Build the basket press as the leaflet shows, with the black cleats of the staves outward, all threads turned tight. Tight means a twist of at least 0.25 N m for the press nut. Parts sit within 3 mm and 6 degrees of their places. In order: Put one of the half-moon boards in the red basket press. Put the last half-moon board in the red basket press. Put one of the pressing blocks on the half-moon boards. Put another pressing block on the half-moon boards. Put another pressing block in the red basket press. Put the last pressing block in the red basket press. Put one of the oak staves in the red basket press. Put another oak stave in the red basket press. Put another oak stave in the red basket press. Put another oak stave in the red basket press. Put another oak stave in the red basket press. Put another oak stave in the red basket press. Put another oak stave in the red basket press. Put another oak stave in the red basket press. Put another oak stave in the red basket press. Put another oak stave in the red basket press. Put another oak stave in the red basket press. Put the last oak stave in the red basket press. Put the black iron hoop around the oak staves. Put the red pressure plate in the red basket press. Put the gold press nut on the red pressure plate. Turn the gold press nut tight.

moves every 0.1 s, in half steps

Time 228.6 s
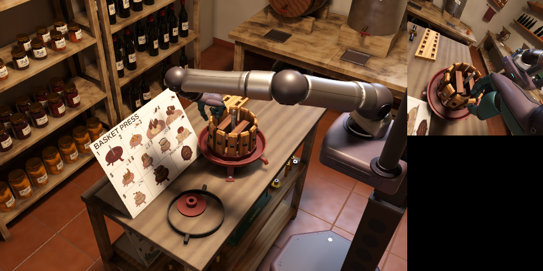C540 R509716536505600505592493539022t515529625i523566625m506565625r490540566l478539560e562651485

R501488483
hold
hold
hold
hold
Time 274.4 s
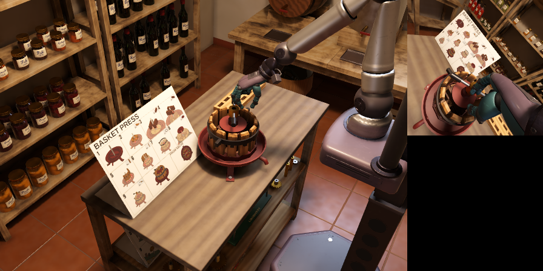C540 R543714549500600500400500508026t516528624i524563625m506574625r490540566l479539559e629599534

R536530479501464502500t499503500i500496500
R515532471498464501500t499503500i500496500
R499532465498466501500i500495500
R486524456500474500500t500503500i500495500
R477516449t500503500i500495500
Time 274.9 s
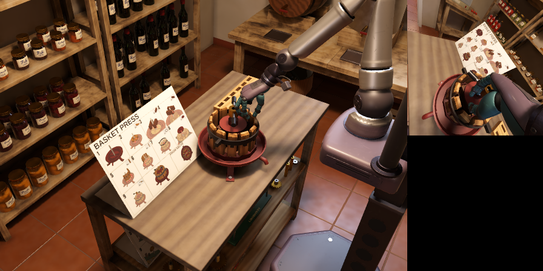C540 R544720543500600500401500485019t515532624i524557625m506574625r490540566l479539559e631603548

R463506445500494500500i500495500
R448502448t500503500i500495500
R425498458t500503500i500496500
R403498472
R383498503t500503501
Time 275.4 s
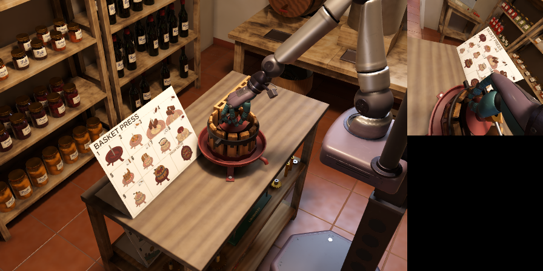C540 R532721534500600499401500483012t515535624i524551626m506573625r490540566l479539559e618604544

R372500541t500503501e403532500
R390500603t500504500
R426500659t500506500
R508500683t500504498i499498499m500498500
R588500679t500514495i498493498m500493499r500500498l500500499
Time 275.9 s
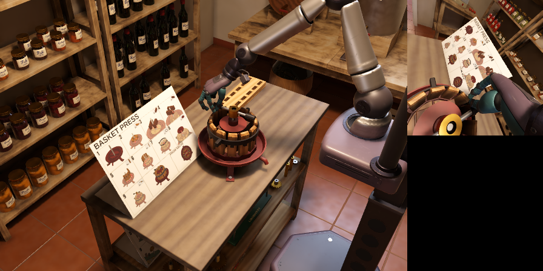C540 R514721559501600499401501483006t516541624i524551625m506573625r490540566l479539559e606612553

R657500608t502525488i496487494m500487496r500500497l500500497
R692500534t502521491i497488495m500490497l501500497
R676500437t500497502i499500500m500498502r500500502l500500501e630454462
R638500364t502490505i500502501m500501503e596452431
R567502334m500499502
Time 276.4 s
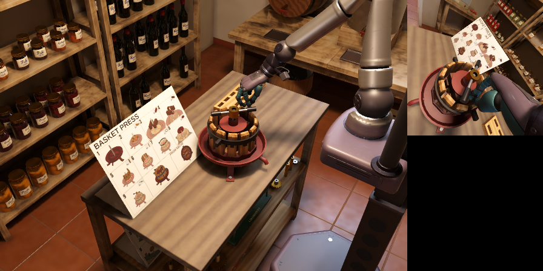C540 R548721556499600500401499484000t512548623i524549625m506565625r490540566l478539559e633606555

R499504339t502494502i501502500m500496500
R446504364m500496500e431486456
R411502398m500496500e406498465
R386498440t502498501i499500500m500496500e395510477
R370498474i499500500m500496500e392520486
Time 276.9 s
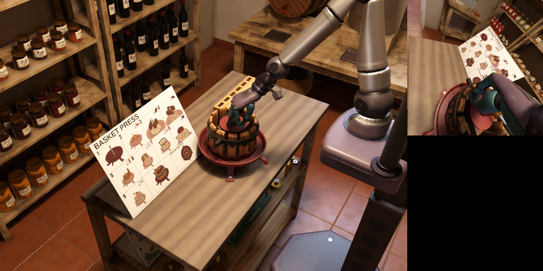C540 R534722533500600500401500483000t513543624i524551625m506558625r490540566l478539559e621603545

R363498524m500496500e400536514
R362500586m500496501
R401500649m500496501
R468502691m500496500
R557502682t502503499i500498500m500499499r500500499
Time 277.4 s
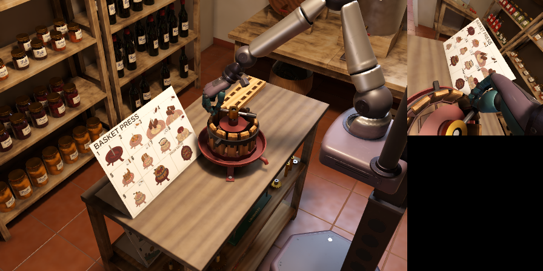C540 R512722552501600499401501483000t514542625i524551625m506553626r490540566l478539559e606613556

R638500637t501505498i499497499m500499498r500500497l501500498
R670498558t501508497i499495498m500498498
R660498479t501504499i499497499m500498499r500500497l501500497
R611500443r500500497l500500497
R560502452l500501498
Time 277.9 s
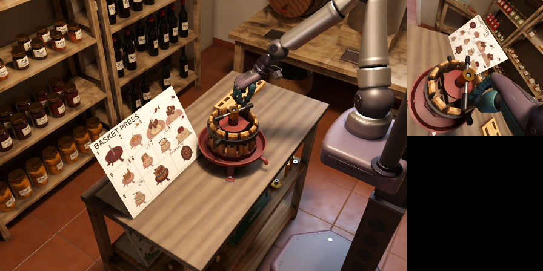C540 R540722564499600500401499484000t514544624i524551626m506554625r490540562l479539556e632611563

R524502478t503516494i498492497m499493497r500501498
Rt505529486i496486493m499487493l500501499
Rt506534481i495483491m498484491r500501498l500501498
Rt505532482m498485491r500500497
R502498499t504528485i494487494m496486493r500501497l500501498
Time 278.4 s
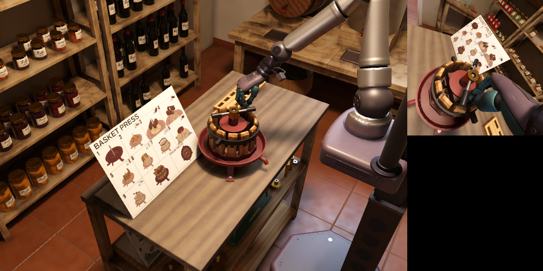C540 R543722561500600499401500484000t514548623i524549625m507553625r490541559l479541553e634610561

Rt505530483i495485493m497485492l500501498
R499498498t504525486i496488494m497487493r499501498l500501498
Rt501510495i496497499m496494497r499501497l500501498
Rt501506496i497498499m500496498l500501498
Rt500494502i499502501m502504502r500501498l500501498
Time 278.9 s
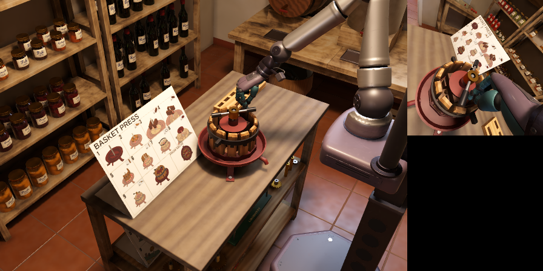C540 R543722561500600499401500484000t516555619i525548625m505547622r490542555l478542550e633610561

Rt499491503i500501500m501505503r500501499l500500499
Ri500501501m500505503r500500502l501499502
R507500493t498491502i500501500r500499503l501498503
R528500458i501501500r500499504l501498504
R547500418501500502500i501501501r500499503
R528500380t497492502m500505503
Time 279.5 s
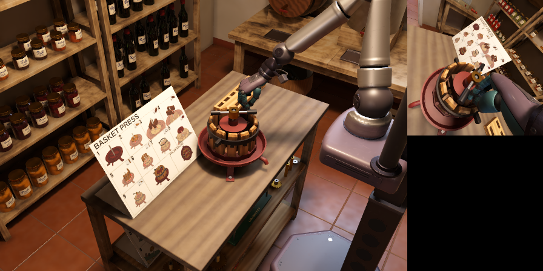C540 R545722558500600499401500484000t516554619i525548624m505548623r490542558l478541553e635608559

R489500364t497492502i501502501r500500501
R446502371i502503501m500506503r500500501l500500501
R410502408t496492502e396490445
R386500445e392506465
R370498479t496492502i502503501m499507503l501500500e393520485
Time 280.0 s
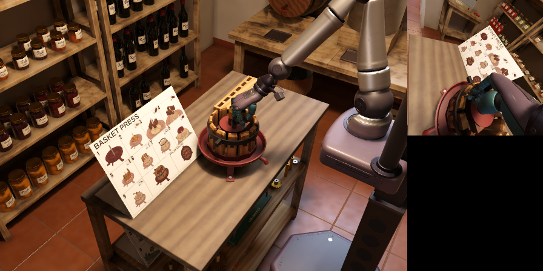C540 R538723534500600500401500484000t516552618i526548625m505547623r490541560l478540555e620605547

R362498534500500500500e405540525
R365500596t495492502m499507504e423560568
R413500660i502504501e475570609
R482502694
R577500679
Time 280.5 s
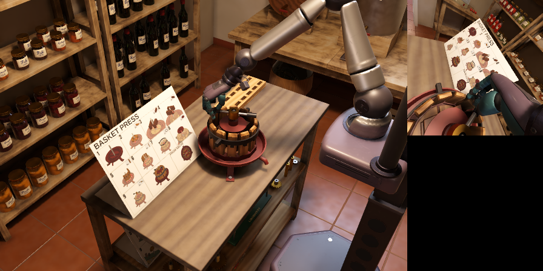C540 R512723553501600500401501484000t515550618i528551626m504550625r490541560l479540555e608616561

R649498633i500499500
R688498541t497501500i499497499m500499499
R691498456t501515495i496491497m500491495
R641502372t504527487i493486494m500485490r500500499l500500499
R579504323t505528486i493486494m501484490r500501498l500501498
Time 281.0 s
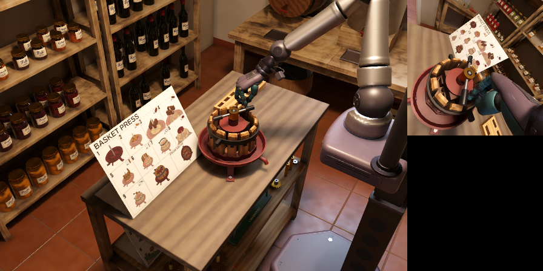C540 R545723561499600500401499484000t514551619i525545624m505553626r490541560l479540554e638612565

R503504330i495490495r500501497
R447502365t502526485i495489494l500501498
R416500402t502523486i495491495m495485491r500501497l500501498
R386500437t500515491i498493497m496490494
R349500483t502507496i503496499m495492496r500501498l500501498
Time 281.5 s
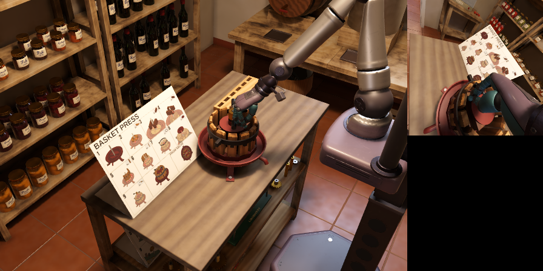C540 R539724535500600500401500484000t514552620i523546624m510555627r490543557l478542551e620605548

R335500546t499498499i501503502m495496499r499501498l500501498
R355500619t500493501i501505502m499499501
R425500672r500500501l501499501
R515500694r500499503l501498503
R600498667t500497501r500498504l501498504
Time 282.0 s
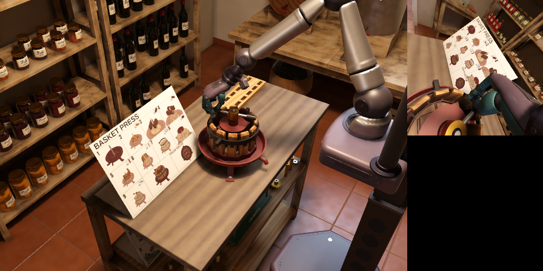C540 R513724556501600500401501484000t514547620i526550626m504554627r490543556l478542551e608616561

R663498602m500500499r500499504
R687498521l500499502
R676500430i500499500m501500499
R629502368t501502501i499497499m501498499r500499501l501500501
R557504337t502515494i496491496m500491495
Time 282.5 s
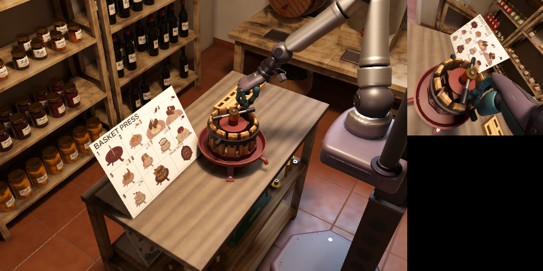C540 R546724559499600500401499484000t514547620i526550626m505554626r490542560l478540554e637611563

R495504337t504526487i493486493m499485491r500500499l501500500
R445502366t505528484i494486493m499484490r500501498l500501498
R412502407t504527485r500501497
R391500441i496486493l500501498
R376498473t507525485r500501498l500501498
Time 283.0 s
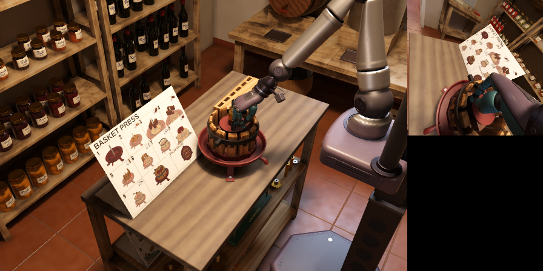C540 R536725534500600500401500484000t510551620i518547624m509556627r490542558l478541552e619605548

R360498526t507518490i503490496m495486492r500501498e399536505
R356498587t504510495i504495499m496490495r500501498l500501498e417556548
R400500655t503501498i504499500m497495497r499501498l500501498e464566596
R470502690t502494501i502507503m502499500r499501498e521562617
R565500684r499500500l500499501e591538613
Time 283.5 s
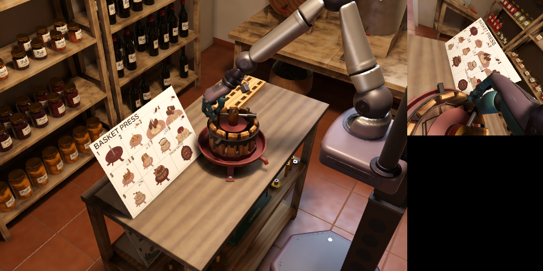C540 R512725552501600500401501484000t513550620i525546624m505555627r490543555l478543550e606615559

R639498639r500499503l501498503e639514584
R687498554r500498504l501498504e663484536
R689500469r500499504e652464488
R644502384l501499502e593450445
R581504337t502512496i497491497m500492495e519444419
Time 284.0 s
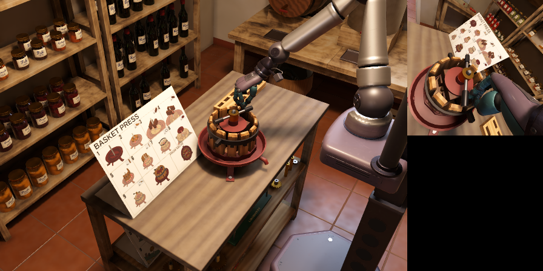C540 R544725562499600500401499484000t514547620i526551626m506555627r490542559l478540554e635613565

R507504336t503523489i495486494m499486491e449452416
R454502368t504528485i494484492m499483489r500500498l500501499e412466426
R433500417i494489494m500484490r500501497l500501498e411484446
R437500453t504523487m502488493e429494463
R461498480t505521488i498486493r500501498l500501498e458500482
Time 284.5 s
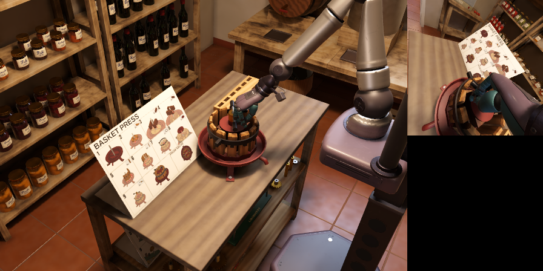C540 R540726537500600500401500484000t513555618i520547624m504551624r490542558l478541553e621606551

Rt505517490i500487494m501488493r500501498l500501498e481500493
Rt503509494i502492497m501492496r500501498
Rt501501498i502496499m501496499r500501498l500501498
Rt499493501i504501501m501501501r500501498l500501498
Rt498491502i502503501m501502501r500500499l501500500
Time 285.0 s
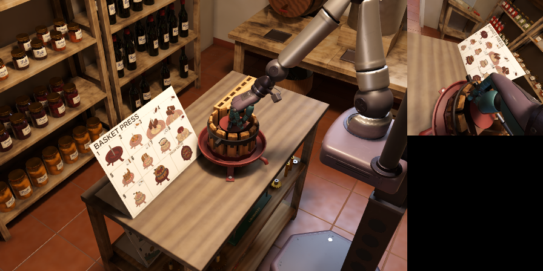C540 R536726536500600500401500484000t515554618i525547625m504550624r490544555l478542550e619606550

Rm501502501r500499502l501499502
Rr500498504l501498504
R504500500t497494502i501503501r500498504
Rt496494502r500499503l501499503
Ri502503501m500503502
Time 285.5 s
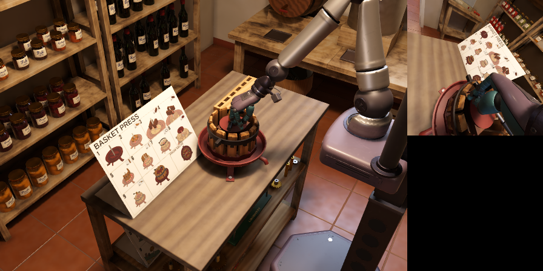C540 R536726536500600500401500484000t515552618i526548625m505550624r490542558l478541553e619606550

Rt496494502r500500501
Rt495493501i502503501r500500501l500500501
hold
R494498499i502503501
R482498495
R474498493
R471500492
